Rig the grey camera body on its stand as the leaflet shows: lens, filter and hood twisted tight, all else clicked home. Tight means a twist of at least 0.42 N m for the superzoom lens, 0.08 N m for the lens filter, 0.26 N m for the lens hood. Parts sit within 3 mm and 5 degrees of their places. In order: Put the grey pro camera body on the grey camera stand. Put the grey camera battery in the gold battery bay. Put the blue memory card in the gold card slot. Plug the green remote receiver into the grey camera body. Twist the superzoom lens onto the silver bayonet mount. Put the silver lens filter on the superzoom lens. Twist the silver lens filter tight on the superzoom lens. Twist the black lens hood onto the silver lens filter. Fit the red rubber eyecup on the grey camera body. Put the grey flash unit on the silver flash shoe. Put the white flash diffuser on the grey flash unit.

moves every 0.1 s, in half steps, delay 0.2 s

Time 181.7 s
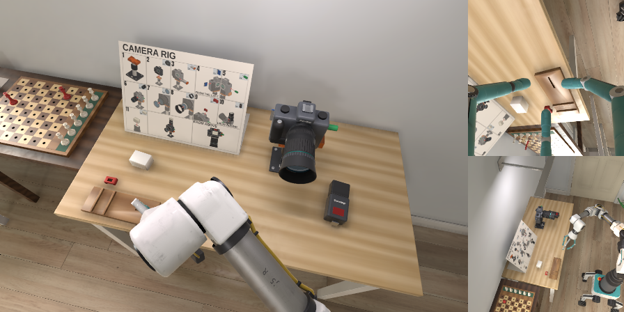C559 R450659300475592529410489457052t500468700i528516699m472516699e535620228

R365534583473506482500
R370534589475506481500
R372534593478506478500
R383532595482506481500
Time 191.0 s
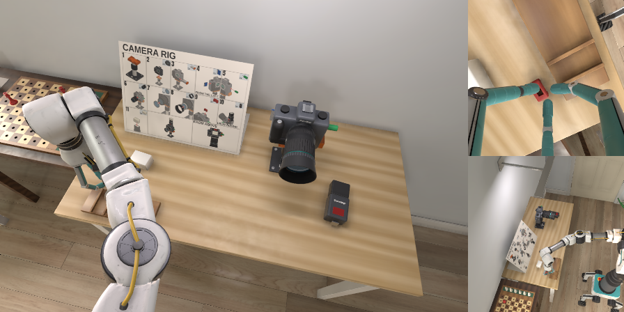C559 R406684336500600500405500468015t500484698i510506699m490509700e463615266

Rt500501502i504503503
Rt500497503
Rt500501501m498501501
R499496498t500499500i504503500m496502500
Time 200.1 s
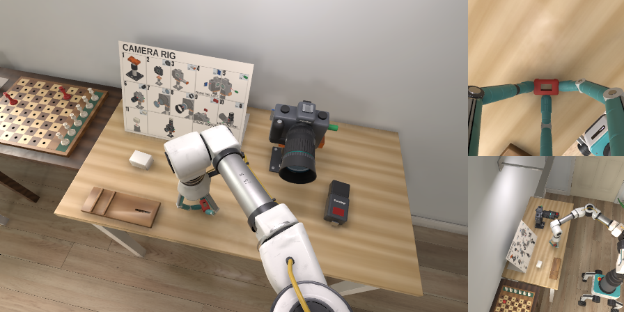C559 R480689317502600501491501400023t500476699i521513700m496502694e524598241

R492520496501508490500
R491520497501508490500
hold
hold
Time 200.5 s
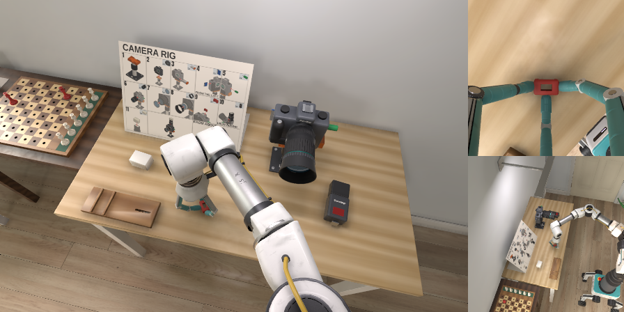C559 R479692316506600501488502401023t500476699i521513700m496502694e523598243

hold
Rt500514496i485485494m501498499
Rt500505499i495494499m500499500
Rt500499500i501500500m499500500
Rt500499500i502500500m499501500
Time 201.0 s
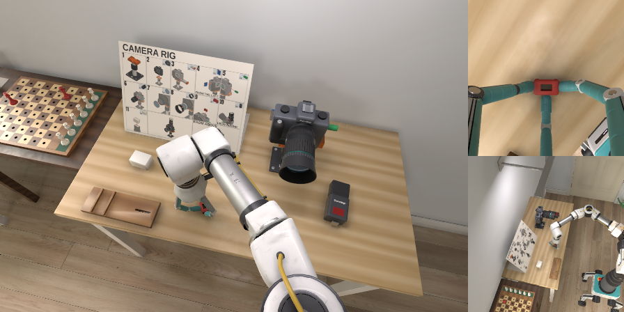C559 R479692316507600501487502401023t500476699i521514700m496502695e522598243

Rt500498500i502500500m498501500
Rt500498500i502500500m498502500
Rt500494500i505501500m492504501
Rt500492500i507503499m482510503
Rt500495500i505502499m482510504
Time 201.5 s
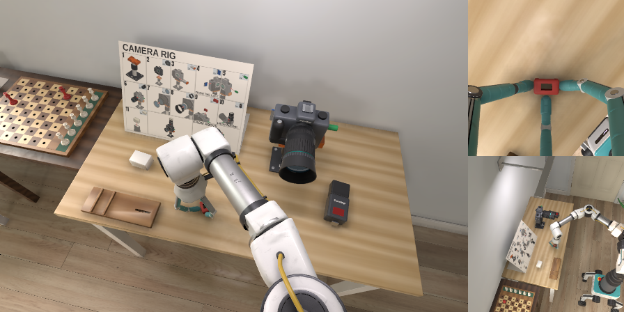C559 R479692316507600501487502401029t500472700i524515700m494504695e522598243

Rt500499500i501500499m487508503
R499492498t500502500i499499500m494504502
R496474498m494504502
R495456496m495503501
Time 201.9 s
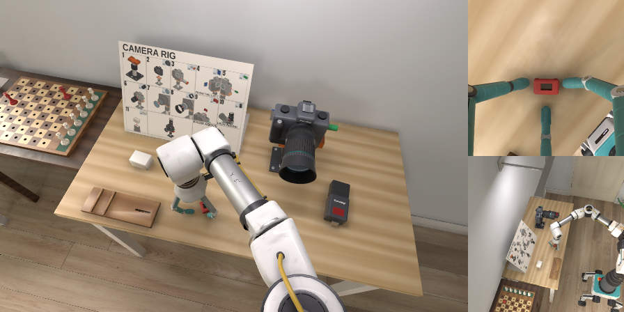C559 R479692316507600501487502401050t500466700i529517699m476514698e522598243

R495456496m498501500
hold
R497490499m501499500
hold
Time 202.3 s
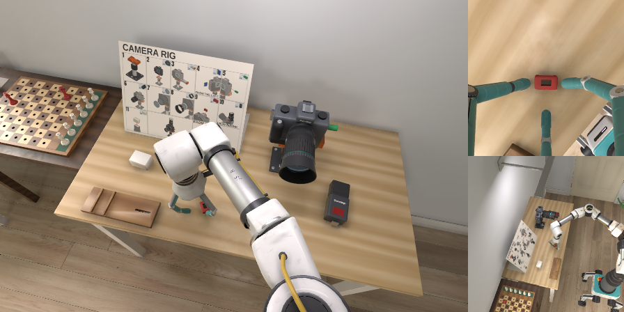C559 R479686316507600501487502401053t500468700i528516699m471517700e523595242

hold
R466486482505484482500
R436476468508468466500
R418470461511456452500
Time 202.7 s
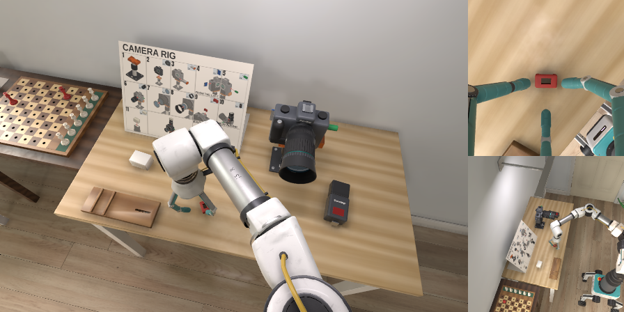C559 R478686316509600502489503401052t500468700i528516699m472516700e522595243

R427472467508454447500
R446476473504454445500
R458480480501456444500
R470482484498458443500
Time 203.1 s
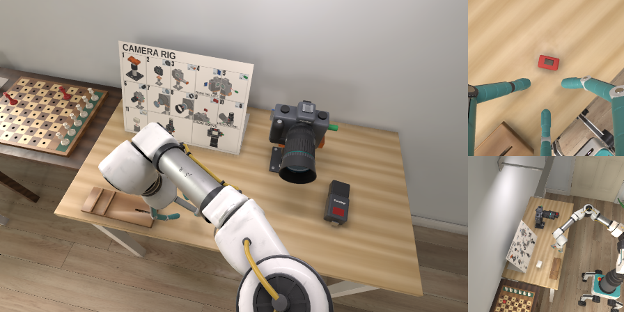C559 R468681311536593513517507402052t500468700i528516699m472516700e510586251

R481484489496460443500
R489486495492462441500
R500488500491466439500
R511490505488468438500
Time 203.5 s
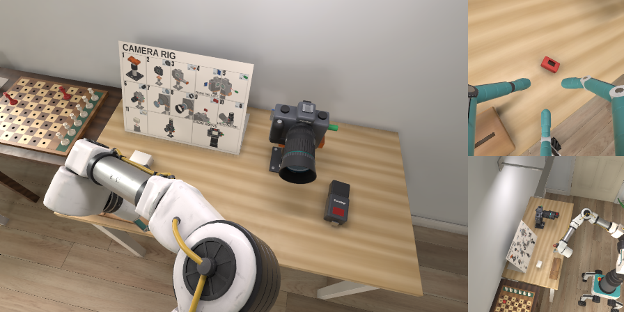C559 R466677310560577523542495409052t500468700i528516699m472516700e493581258

R522494512487470437500
R538496521484474436500
R548502526483476439500
R547514524486484454500
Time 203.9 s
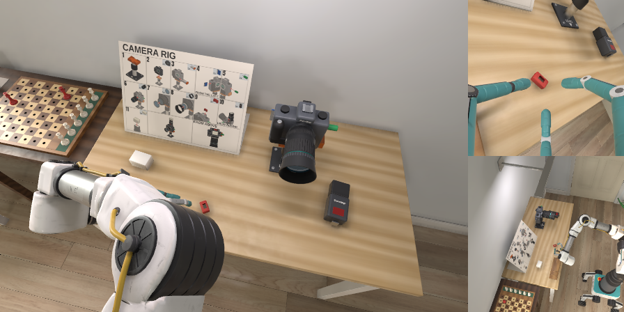C559 R469675312577556530551473418052t500468700i528516699m472516700e477581263

R537526516491490472500
R521522510497496488500
hold
hold
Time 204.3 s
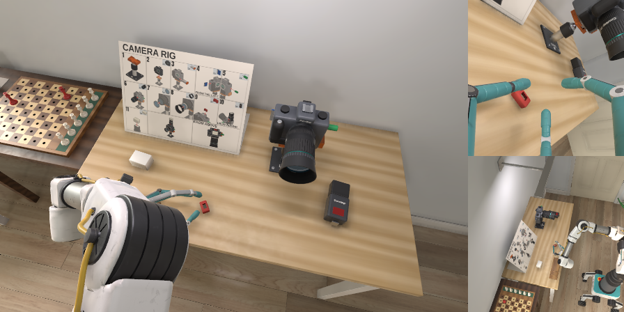C559 R478677316587537534549454426052t500468700i528516699m472516700e472586264

hold
R507530500
R515558504
R518568505
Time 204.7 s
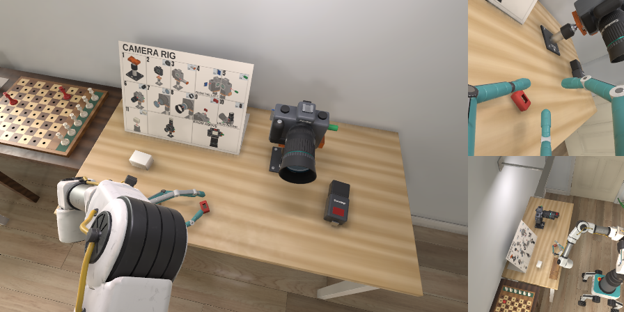C559 R479678316587537534549454426052t500468700i528516699m472516700e471587265

R515552504501498497500
R507528500
hold
R499502498
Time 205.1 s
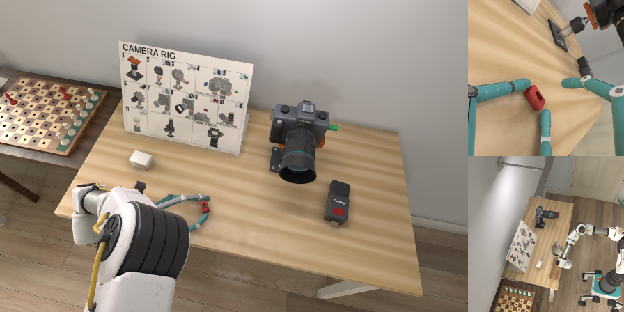C559 R482688317587536534548453426052t500468700i528516699m472516700e471595266

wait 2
Rt500506500i495497500m505497500
Rt500511500i490494500m509494500
Rt500512500i490494500m510494500
Rt500499500i490494500m500499500
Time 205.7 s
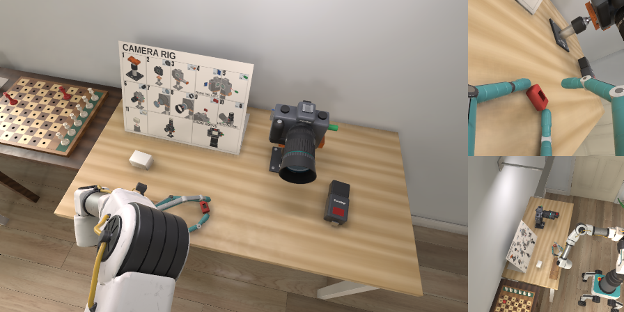C559 R482689317587536535549453426045t500471700i525515699m475515700e471595266

Rt500502499i498499500m502497499
Rt500509497i494497497m510491496
Rt500517495i488493494m518489494
Rt500519495i483490493m523485492
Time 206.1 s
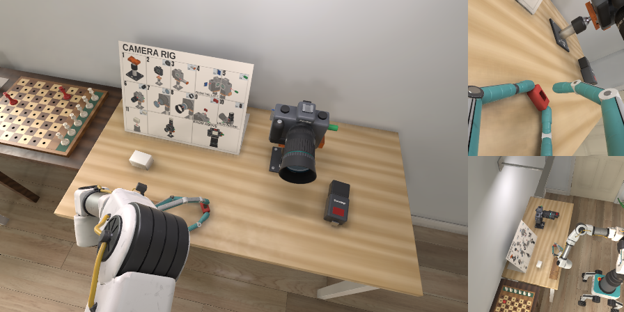C559 R482689317587536535549453426034t500474700i516509699m477514700e471595266

R497486499t500517495i488493495m520482492
R497466499m516477492
R499454498i498499499m514475492
R499456498m513475493
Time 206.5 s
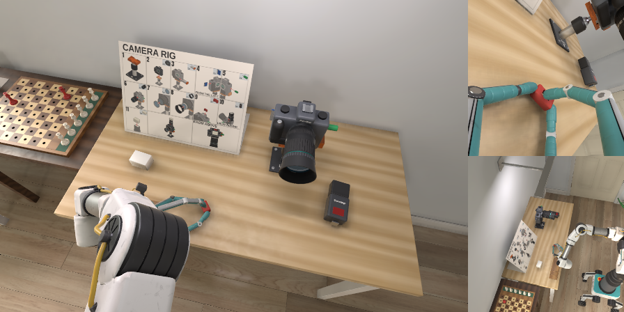C559 R482688317587536535549453426019t500479699i502501693m484519699e471593266

R499470498m513474492
hold
Ri498501500m513474492
hold
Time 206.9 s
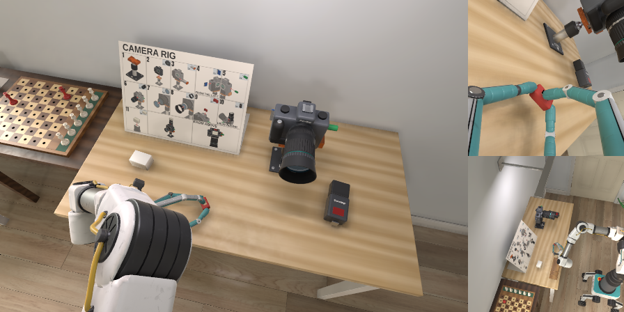C559 R482682317587536535549453426019t500478699i501501693m483517699e473589265

Rm513473492
hold
R497492499e496496498
R497482499i499498499m514476492e497486495
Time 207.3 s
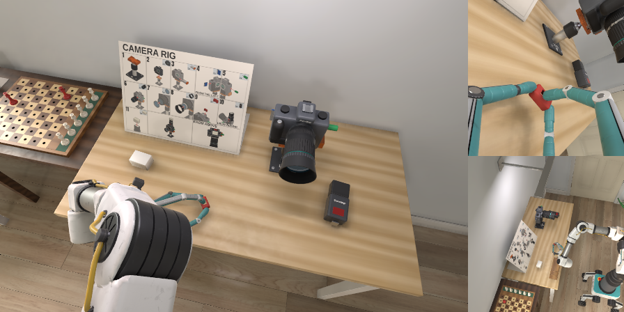C559 R482682317587536535549453426020t500477699i500502693m481515700e473589265

R496464498e498474489
R498452497e500464486
R499438498e501452483
R499430498e502444482
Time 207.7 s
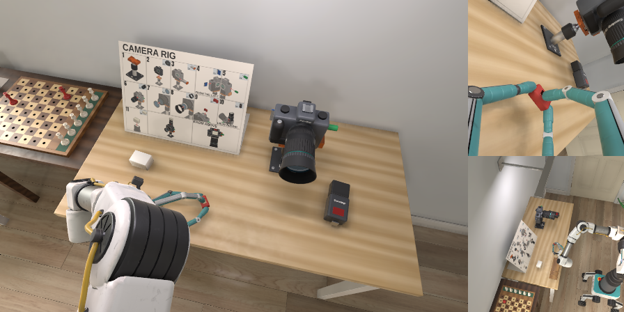C559 R482678317587536535549453426019t500477699i500500692m481515700e472585263

R499432498e501444483
R499434498e499446484
R498438497e498450487
R497446499e499456488
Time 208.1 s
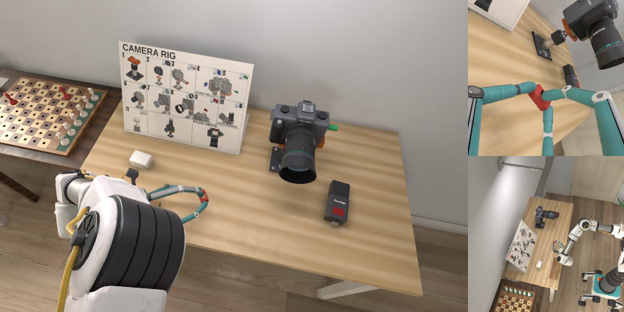C559 R482665317587535535549453426019t500477699i500500692m481515700e472574260

R497448499e498458489
R497448499e498456489
R498446497e496454491
R498446497e499452491
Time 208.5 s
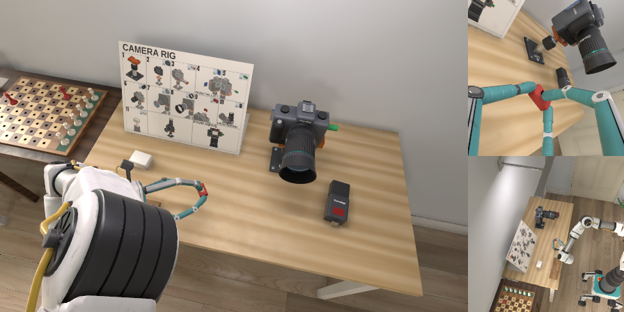C559 R482656317587536535549453426019t500477699i500500692m481515700e472566258

R499446498e497452492
R497448499e500456493
R497456499e499462496
R497468499e501474497
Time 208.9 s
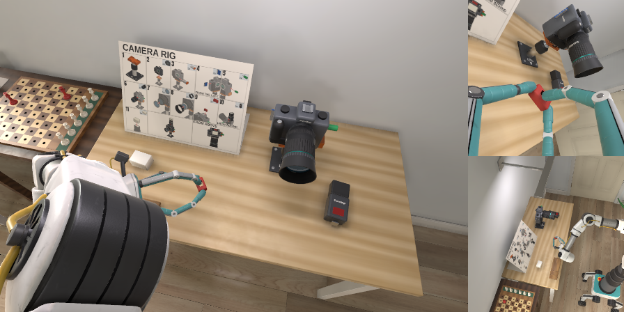C559 R482648317587536535549453426019t500477699i500500692m481515700e471557257

hold
hold
hold
hold
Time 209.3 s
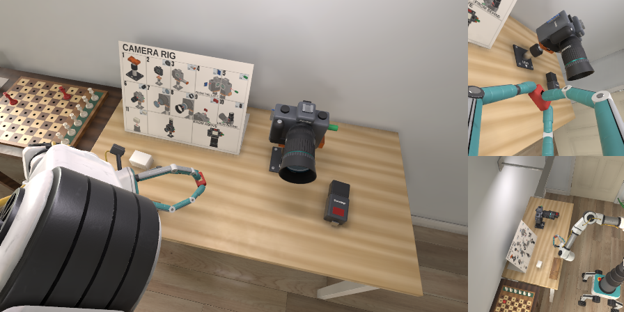C559 R482644317587536535549453426019t500477699i500500692m480515700e471554256

hold
hold
B501500501
B507497508
B518492521
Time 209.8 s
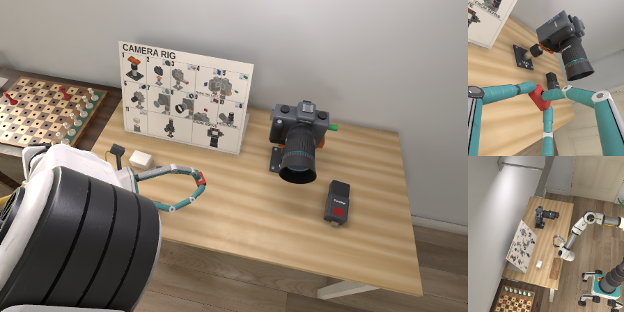C559 R482643318587536535549453426019t500477699i500500692m480515700e471554257

B530487536
B541482548
B550479558
B556477566
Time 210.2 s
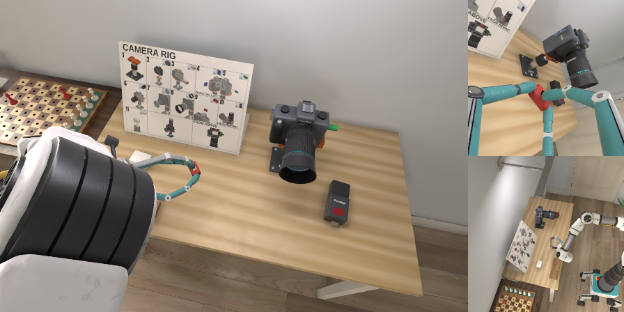C559 R474643334583535543555453431019t500477699i500500692m480515700e469554272

B560477570
B561477571
B559478569
B554479564
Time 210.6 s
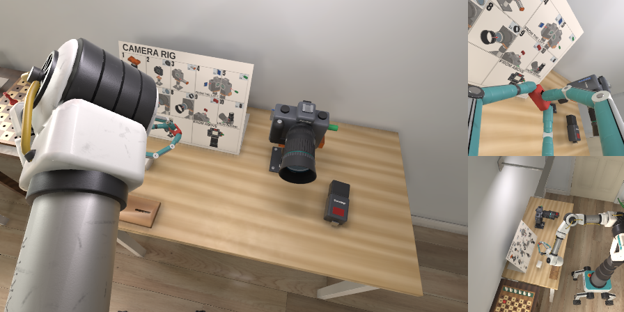C559 R457644363574536557567453442019t500477699i500500692m480515700e461554305

B546482555
B537485543
B525489530
B513494516
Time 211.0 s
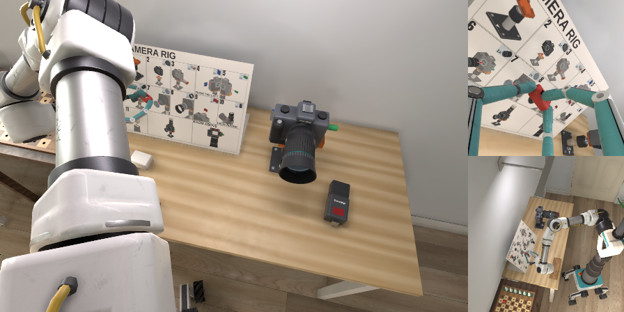C559 R431644390562536570576453456019t500477699i500500692m480515700e448554330

hold
hold
hold
hold
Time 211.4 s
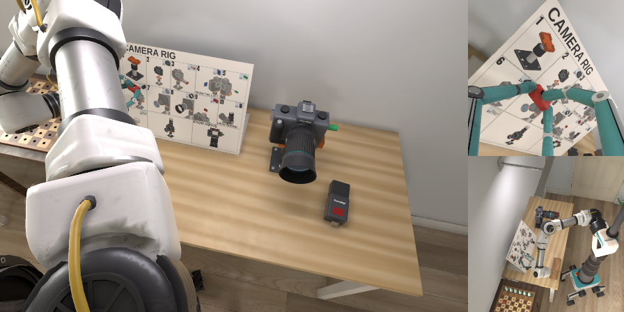C559 R427643393560536571578453458019t500477699i500500692m480515700e445554334

hold
hold
R501498497
hold
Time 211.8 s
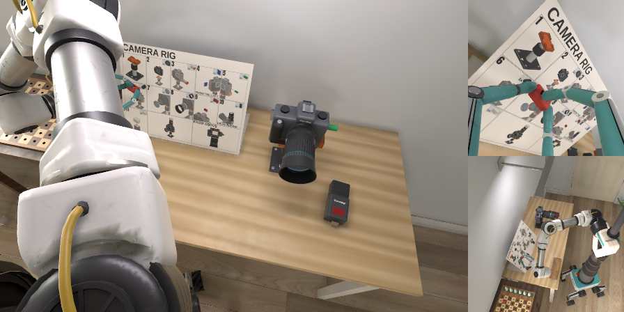C559 R427643393560536571578453458019t500477699i500500692m480515700e446554334

hold
R553482486479500509500
R607468472458498520500
R651452467441498530500
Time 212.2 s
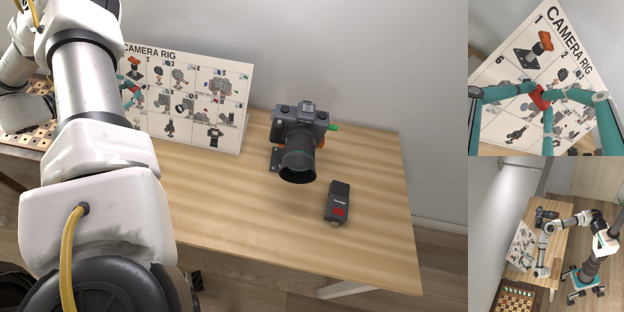C559 R431643392559541569579452461019t500477699i500500692m480515700e449553335

R663452464436496533500
R664454468436496533500
R660456470436494533500
R660456473439492531500
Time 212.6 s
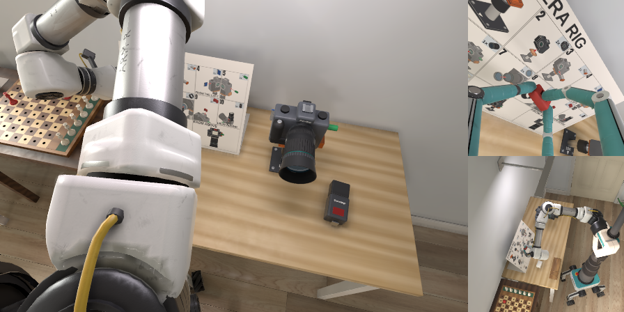C559 R458638386547573549588458479019t500477699i500500692m480515700e491535336

R658458477442492532500e731532406
R659460478445490529500e700554400
R663462481448490527500e666560399
R664462482453490527500e629550405
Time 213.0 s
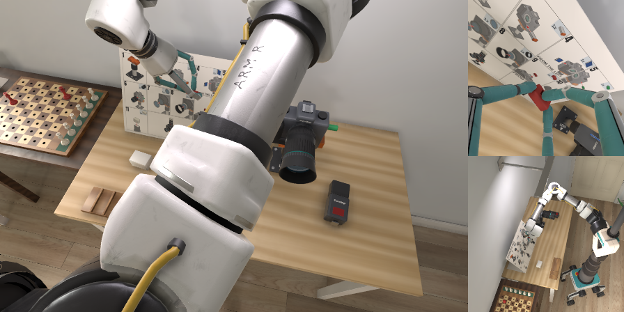C559 R481633380531592525595469495019t500477699i500500692m480515700e532538320

R662464483454490525500t501517496m514476492e595544420
R662464483458490523500e571538433
R660466485459488522500e551534450
R661466486461488521500e531524467
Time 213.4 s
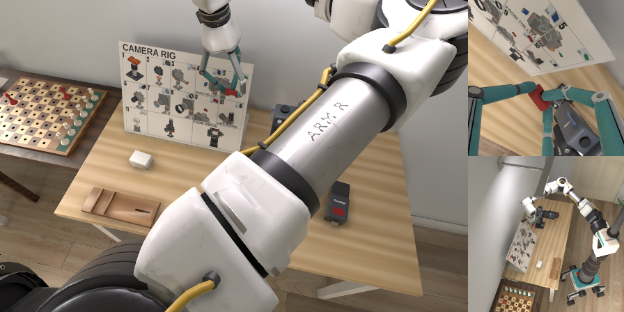C559 R509627376515599500599485507020t500476699i500500692m480514700e552545305

R661466486464488522500e514514486
R662468491464488522500
R653472492467488519500
R614492494476490514500
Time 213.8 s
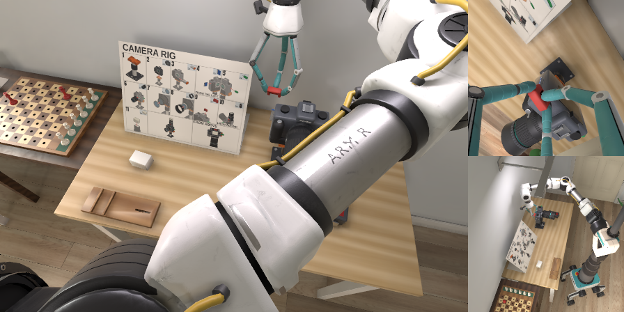C559 R540621372499597476599505516020t500476699i499500692m479514700e556549300

R566514495486494507500
R526520495
R507512496497498499500
hold
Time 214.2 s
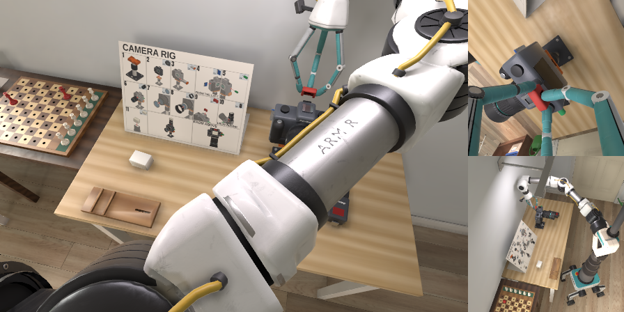C559 R552623371495594467598512519020t500476699i499500692m479514700e553550304

hold
R498496497501500497500
hold
hold
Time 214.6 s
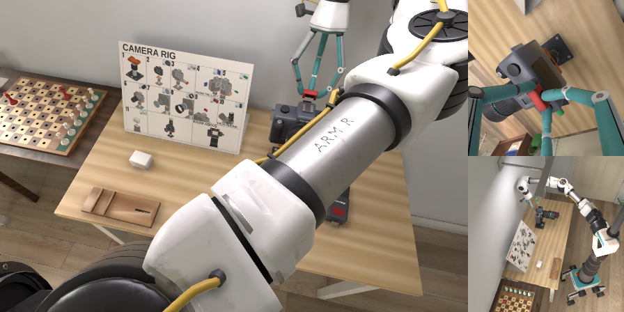C559 R552624371495594467597512519020t500476699i499500692m479514700e553550305

R496498498499492503500
R497502499498484508500
R498504501498484508500
R500506500499490506500
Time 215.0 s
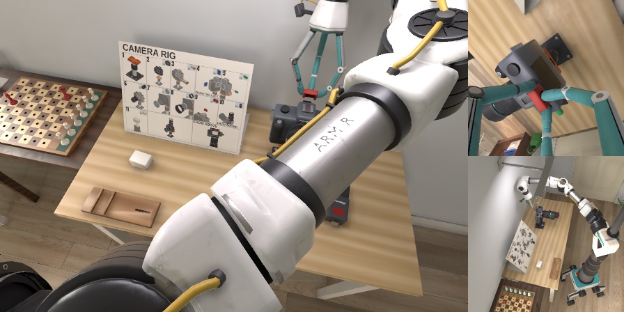C559 R552624371495594466597513523020t500476699i499500692m479514700e552550305

hold
hold
hold
hold
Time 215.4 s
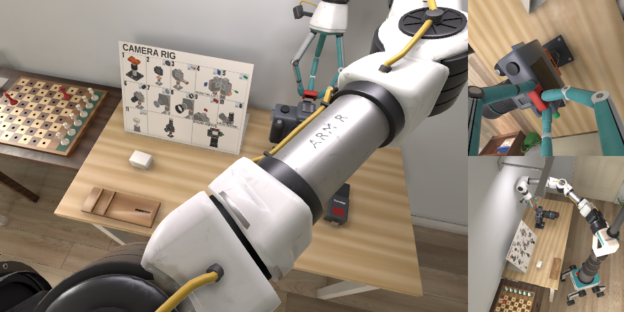C559 R552625372495594465595515527020t500476699i499500692m479514700e551551306

hold
R497496495
R497496492
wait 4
R498506497500498500500
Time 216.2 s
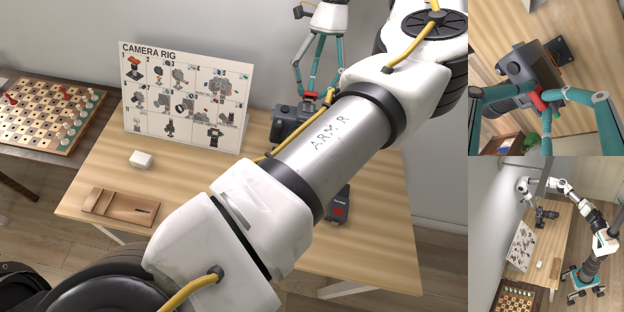C559 R552625371495594466595515527020t500476699i499500692m479514700e552551306

R498514497501496502500
R497516495
R497512495
hold
hold
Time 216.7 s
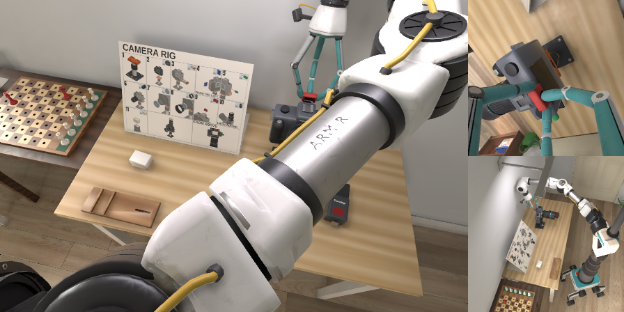C559 R552627371494594466595516528020t500477699i499500692m479514700e552552306

R497526495
R498546494
R498554494
R499548496t500516495m524484492
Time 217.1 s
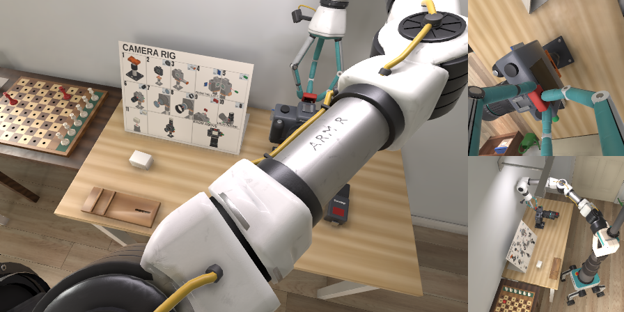C559 R552628371494594466594516529020t500478699i499500692m478515700e552552306

R498530497t500513496i498499500
R494508494t500508498i496497499m516494495
Rt500508499i493496499m512495497
Rt500492504i509505506m494505504
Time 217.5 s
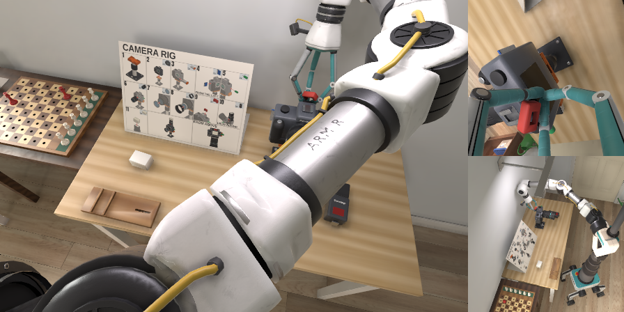C559 R552636371494594465594516529000t500492695i501501693m493502695e552555306

Rt500496504i509505506
Rt500499501i503502503m501501501
R499500496t500506498i494496498m508496498
R498504497t500501500i502501501m500500501
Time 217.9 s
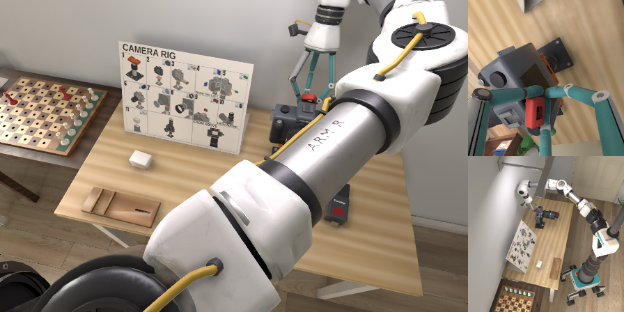C559 R552636371494594466594516529011t500487699i508505699m488506698e552555306

Rt500500501i500500501m499500500
Rt500506499i494497498m506496498
Rt500511496i488493494m513493495
Rt500506498i492496497m508496498
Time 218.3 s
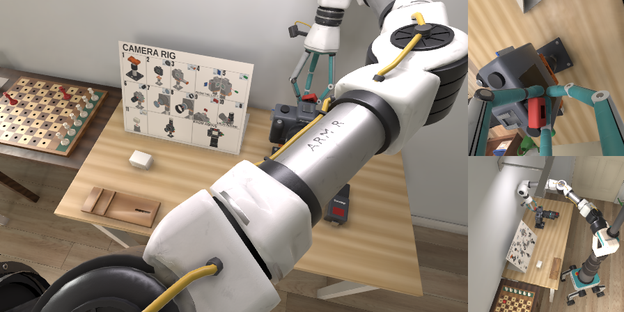C559 R552637371494594466594516529003t500491699i505503698m492504698e552555306

Rt500503499i496498499m504497499
Rt500501500i499499500m501499500
R499500496t500500501i500499500m500499500
R499504496i501500500
